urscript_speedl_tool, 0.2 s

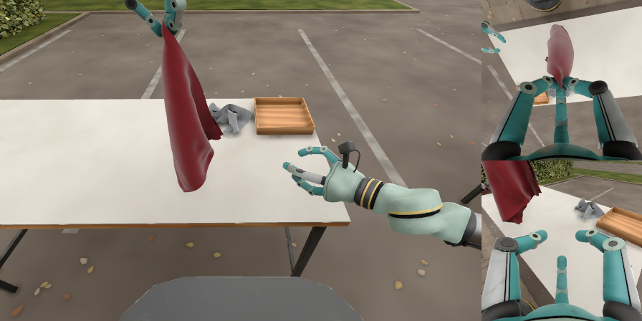R 135 396 375, -68 25 69, 70 49 52, 52, tips 0 -34 146, 29 17 146, -29 17 146. L -129 115 439, 0 100 0, -93 0 -38, 0, tips 0 10 145, 7 -5 144, -4 -4 144. Base. Head 0 45. Camera 1397, 0 71 71, 100 0 0

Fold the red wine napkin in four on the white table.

speedl(in_tool([0.000, 0.000, 0.000, 0.00, 0.00, 0.00]), a=5) # right
rq_move(161) # right
set_thumb([0.000, 0.000, 0.000]) # right
set_index([0.000, 0.000, 0.000]) # right
set_middle([0.000, 0.000, 0.000]) # right
speedl(in_tool([-0.008, -0.002, -0.001, -0.01, 0.01, 0.51]), a=5) # left
rq_move(255) # left
set_thumb([0.000, 0.000, 0.000]) # left
set_index([0.000, 0.000, 0.000]) # left
set_middle([0.000, 0.000, 0.000]) # left
set_base([0.000, 0.000, 0.00])
set_head([0.00, 0.00])
